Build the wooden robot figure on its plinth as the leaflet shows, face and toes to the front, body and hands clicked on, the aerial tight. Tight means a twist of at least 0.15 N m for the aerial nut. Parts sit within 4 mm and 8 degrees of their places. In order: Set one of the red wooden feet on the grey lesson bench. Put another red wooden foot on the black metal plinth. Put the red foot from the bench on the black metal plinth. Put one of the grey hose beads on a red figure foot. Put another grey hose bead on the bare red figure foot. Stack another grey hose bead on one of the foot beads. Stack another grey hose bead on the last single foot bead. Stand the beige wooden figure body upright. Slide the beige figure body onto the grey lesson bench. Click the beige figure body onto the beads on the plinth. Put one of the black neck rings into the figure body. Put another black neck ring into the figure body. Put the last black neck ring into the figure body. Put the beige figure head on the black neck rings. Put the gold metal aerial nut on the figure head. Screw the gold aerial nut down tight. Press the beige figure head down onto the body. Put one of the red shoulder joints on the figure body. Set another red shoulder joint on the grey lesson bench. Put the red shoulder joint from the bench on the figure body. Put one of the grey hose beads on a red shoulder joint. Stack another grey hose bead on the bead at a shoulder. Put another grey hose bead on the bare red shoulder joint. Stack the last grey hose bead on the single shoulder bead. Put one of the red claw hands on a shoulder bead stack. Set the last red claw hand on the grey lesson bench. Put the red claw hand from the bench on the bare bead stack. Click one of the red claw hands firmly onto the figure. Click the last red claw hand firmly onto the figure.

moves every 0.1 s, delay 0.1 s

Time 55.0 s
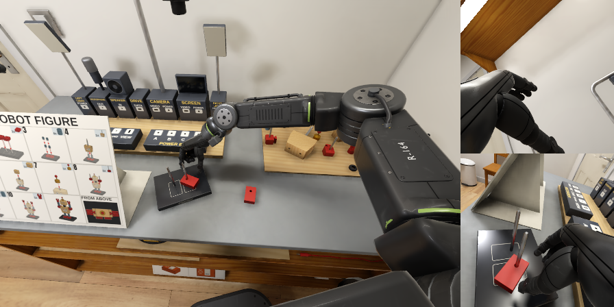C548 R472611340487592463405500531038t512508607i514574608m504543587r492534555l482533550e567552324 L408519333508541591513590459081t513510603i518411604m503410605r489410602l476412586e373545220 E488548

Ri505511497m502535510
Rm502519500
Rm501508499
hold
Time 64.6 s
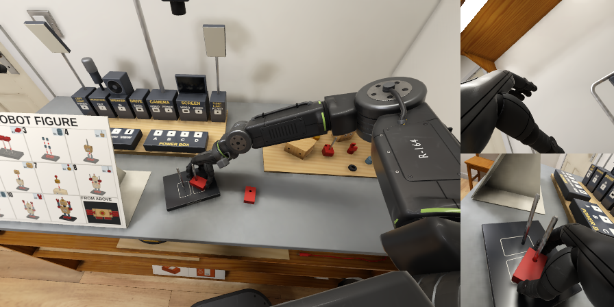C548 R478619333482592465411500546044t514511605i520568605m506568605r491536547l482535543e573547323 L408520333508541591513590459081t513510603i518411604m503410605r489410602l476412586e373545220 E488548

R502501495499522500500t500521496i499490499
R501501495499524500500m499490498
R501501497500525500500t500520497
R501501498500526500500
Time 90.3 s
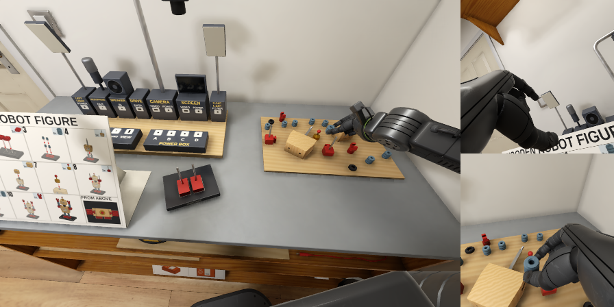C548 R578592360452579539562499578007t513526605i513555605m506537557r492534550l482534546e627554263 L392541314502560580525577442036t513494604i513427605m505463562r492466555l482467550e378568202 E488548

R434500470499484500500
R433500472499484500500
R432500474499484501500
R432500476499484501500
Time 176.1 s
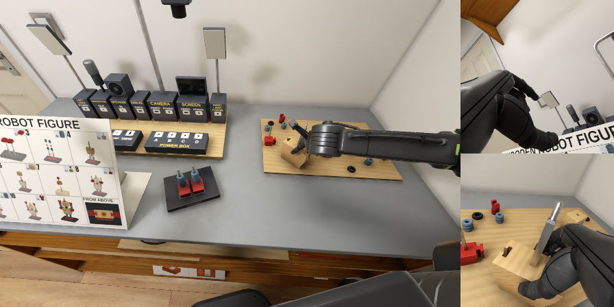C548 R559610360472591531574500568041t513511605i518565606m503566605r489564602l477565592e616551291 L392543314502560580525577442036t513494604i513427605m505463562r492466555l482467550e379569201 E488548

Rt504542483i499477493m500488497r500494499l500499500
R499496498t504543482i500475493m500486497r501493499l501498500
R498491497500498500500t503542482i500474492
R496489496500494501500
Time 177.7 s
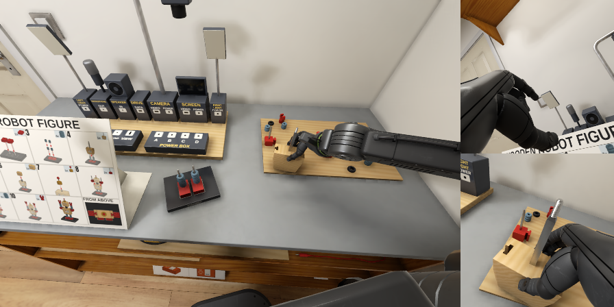C548 R549608351459591507517500599037t514514605i518565605m503564605r490564602l477563592e622552280 L392543314502560580525577442036t513494604i513427605m505463562r492466555l482467550e379569201 E488548

R488500490501475500500t500542482
R488500490501476500500
R488500490500476501500e498496504
R488499490500476500500e497495507 Le500502501
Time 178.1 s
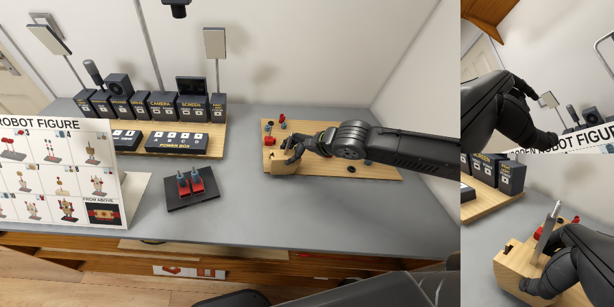C548 R545608348458591495488500599037t514514605i518564605m503564605r490564602l477563592e623552279 L392543314502560580525577442036t513494604i513427605m505463562r492466555l482467550e379569201 E488548

R488499490500476500500e496495508
R488499490500476500500e494496509
R488499490500475500500
R488499490500475500500
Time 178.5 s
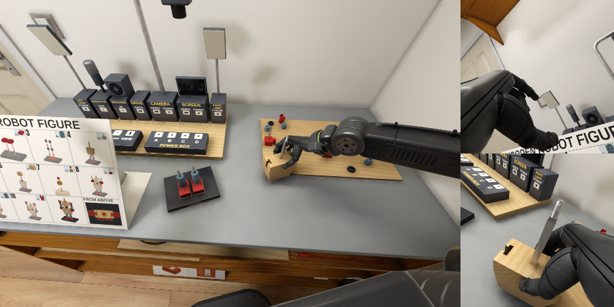C548 R541608344461591484462500592037t513514605i518564605m503564605r490564602l477563592e621551281 L392543314502560580525577442036t513494604i513427605m505463562r492466555l482467550e379570201 E488548

R488500490500475500500
R487500490500476501500
R487500490500476501500
R487499489500476501500
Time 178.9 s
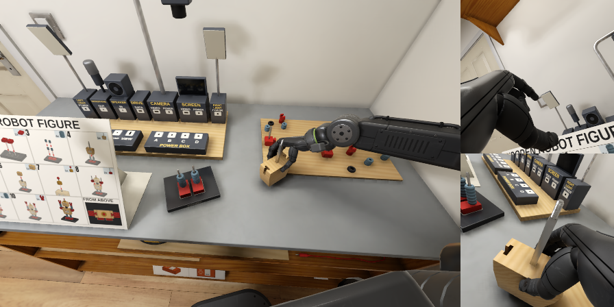C548 R537609341468591473437501578037t513514605i518564605m503564605r490564602l477563592e619550286 L392543314502560580525577442036t513494604i513427605m505463562r492466555l482467550e379570201 E488548

R487499489501475500500
R487499489501475500500
R487499490500475500500
R487500490500476500500t500542482i499475493
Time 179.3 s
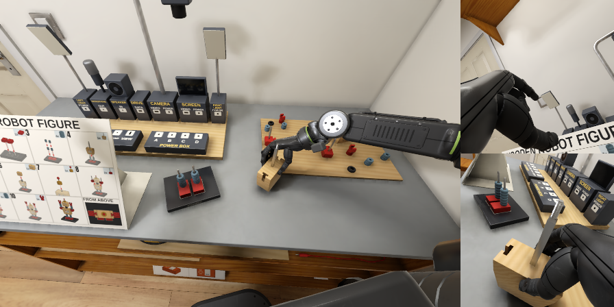C548 R533609338476591466418500558037t513514605i518564605m503564605r490564602l477563592e616550292 L392543314502560580525577442036t513494604i513427605m505463562r492466555l482467550e379570201 E488548

R487500489500476500500e482499521
R487500489500476500500e483499521
R487499489500476500500e481499521
R487499489500476500500e480499521
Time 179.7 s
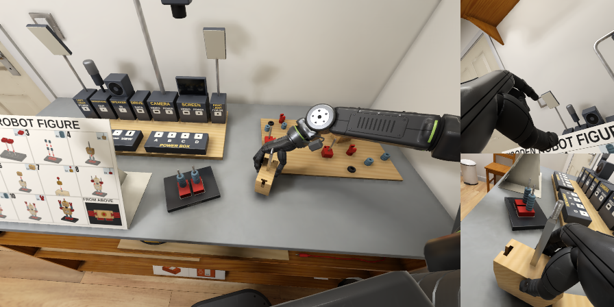C548 R529609334486591460405500533037t512514604i517564605m503564605r490564602l477564592e611550298 L392543314502560580525577442036t513494604i513427605m505463562r492466555l482467550e379570201 E488548

R487499489500476500500
R488500490500479500500
R490502491500483500500
R493505494500488500500
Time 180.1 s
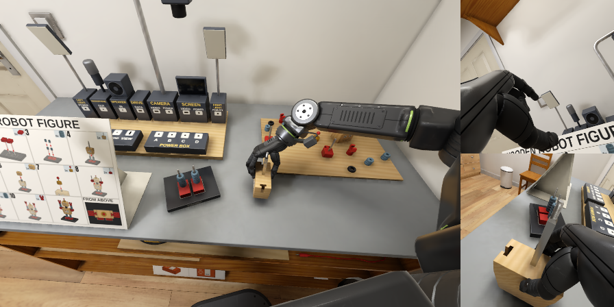C548 R525609331498591458400500506037t512514604i517564605m503564605r490564602l477564592e604550305 L392543314502560580526577442036t513494604i513427605m505463562r492466555l482467550e379569201 E488548

R496508496500493500500
R499508498500496500500
hold
R501502499
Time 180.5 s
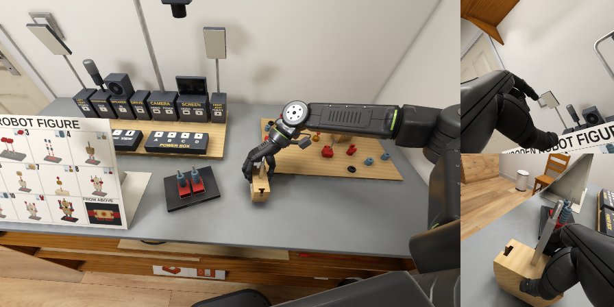C548 R523612329502591458400500495037t512514604i517564605m503564605r490564602l477564592e601551308 L392543314502560580525577442036t513494604i513427605m505463562r492466555l482467550e379569201 E488548

hold
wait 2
Lt500502500i500497500m500500503r500500501
Lt500507500i502492500m499496518r500502510l500501503
Lt500512500i504489500m498478536r498490535l500499522
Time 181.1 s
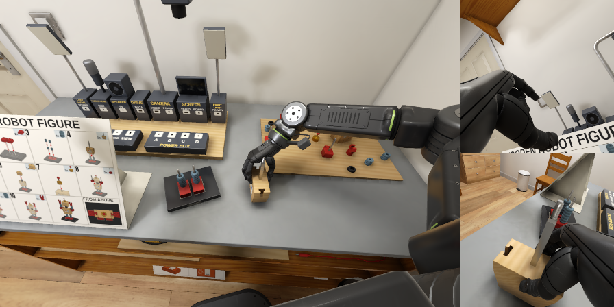C548 R523612330502591458400500494037t512514604i517564605m503564605r490564602l477564592e601552308 L392543314502560580526577442037t513494604i513427605m505463563r492466555l482467550e379570201 E488548

Lt500514499i504490499m499457537r497467545l497480539
Li502493499m501456523r497445533l494454534
Rr500493498l500499500 Li501495499m499470507r499459513l494450514
Lm500484500r501479500l496465497
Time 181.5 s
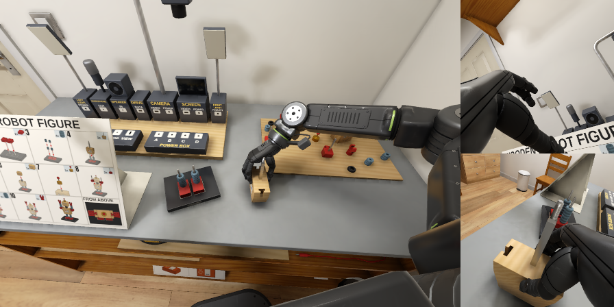C548 R523612330502591458400500494037t512514604i517564605m503564605r490564602l477564592e601552308 L392543314502560580525577442077t513509604i517414605m504426605r489437603l480448590e379569201 E488548

Lr501489498l500486495
Rt500533489i500481496m501489497r501495499l500499500 Lt500498501i500502501m500502500r500499499l501504502
Rt499512498i500493499m500496499r500498500 Lt500492501i500508501m500511500r500507499l501510504
Rt500499500i500501500m500501500r500501500l500501500 Lt500489501i500512501m500511500r500511500l500510504
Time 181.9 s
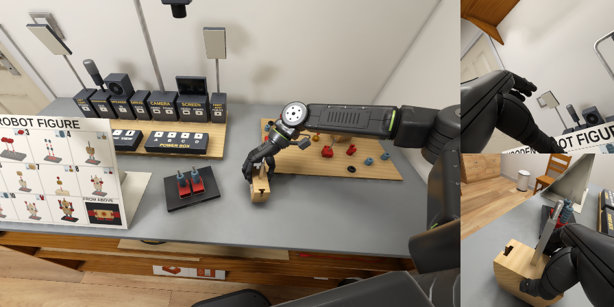C548 R523612330502591458400500494038t512514604i517564605m503564605r489564602l477564592e601552308 L392543314502560580525577442081t513510603i517411604m504412606r490413602l477416588e379569201 E488548

R501501499t500499500l500502500 Lt500489500i501512500m500511499r500511500l500503501
R501501499t500499500i500502500m500502500r500502500l500503500 Li501504500m500504500r500505500l500502500
Rt500499500i500502500m500503500r500503500l500503500 Lt500496499i500504500m500505500r500503500
Rt500495499i500506500m500506500r500506500l500506500 Lt500500499i500501500m500501500r500501500
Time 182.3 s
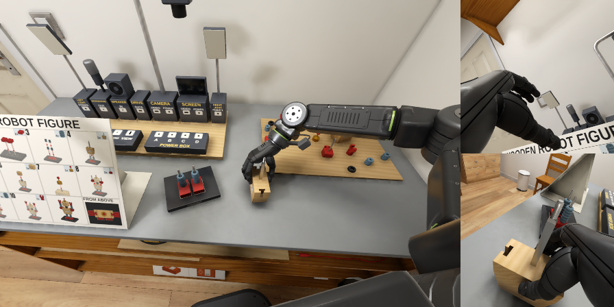C548 R523612330503591458400500494043t513511605i517566605m503566605r489565602l477566592e601552308 L392543314502560580526577442059t513497606i518425605m504425605r490426602l477425592e379569201 E488548

Rt500494499i500507500m500507500r500506500l500507500 Lt500499501i500506500m500504500
Rt500497500i500504500m500503500r500503500l500504500 Lt500499500i500502500m500501500
Rt500500501i501500500m500499500 Lt500498500
Rt500502501i500498500 Lt500492500i500502500m500501500
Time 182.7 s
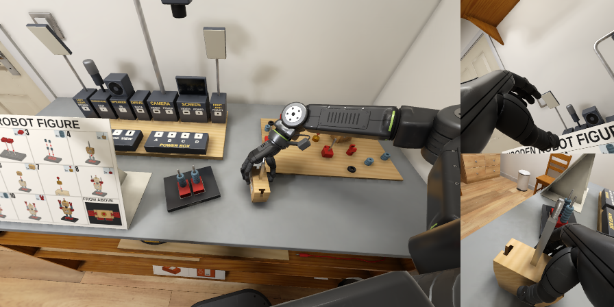C548 R523613329503591458400500494054t512506604i517573605m503572605r489571602l476573592e601552308 L392543314502560580526577442055t513496605i518429605m504428605r490427602l477426591e379569201 E488548

Rt500502500i500498500 Lt500501500i500499500m499500500
R500498499 L502499499t500501500i500501500
R500491499 L508495500499503500500t500502499i500499500m500499500
R501481499 L517493502498506499500
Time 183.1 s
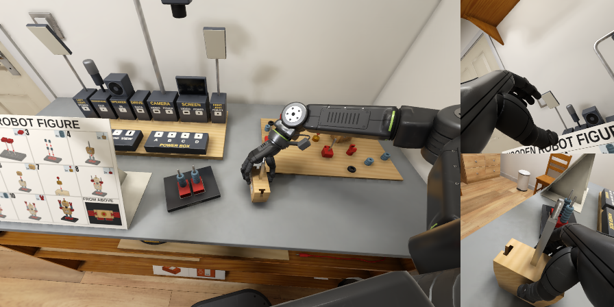C548 R523613329503591458400500494050t512508604i517571605m503570605r489571602l477573592e601552308 L392543314502560580526577442053t513494605i518429605m503428605r490427602l477426591e379569201 E488548

R501467499 L529497504496512498500i500499500
R501455499500501501500e505483495 L540504506494517497500
R501449499500505502500e509480491 L547511508492520497500
R503448500501510504500 L550514509491522497500
